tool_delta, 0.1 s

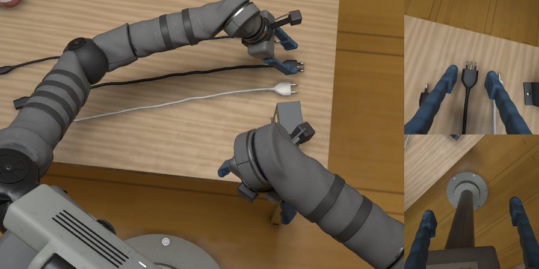R 66 1171 238, 0 100 0, 79 0 -61, 124. L 168 1492 627, 52 85 -3, -5 0 -100, 48. Camera 1556, -3 96 28, 100 3 0

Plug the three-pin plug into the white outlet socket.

R500500500 L498500504500500500500
